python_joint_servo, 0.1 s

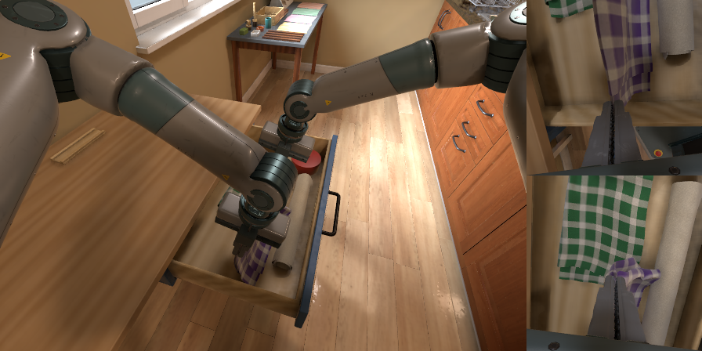R joints 107 27 -122 103 -81 51 93, 620 -84 866, 9 21 -97, -38 -90 -23, 2. L joints 105 4 -114 125 -89 78 95, 407 19 860, 10 24 -97, -38 -89 -26, 3. Torso joints 653. Base. Head -6 46. Camera 137 -9 1379, 69 -7 -72, -10 -100 0
right.servo_j([1.859, 0.472, -2.125, 1.791, -1.406, 0.886, 1.616])
right.gripper.move(0.002)
left.servo_j([1.835, 0.062, -1.994, 2.181, -1.555, 1.354, 1.657])
left.gripper.move(0.003)
torso.move(0.653)
base.move(0.000, 0.000, 0.000)
head.move(-0.099, 0.798)

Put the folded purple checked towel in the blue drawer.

right.servo_j([1.839, 0.475, -2.117, 1.788, -1.430, 0.832, 1.624])
right.gripper.move(0.005)
left.servo_j([1.828, 0.056, -2.021, 2.175, -1.569, 1.369, 1.658])
left.gripper.move(0.004)
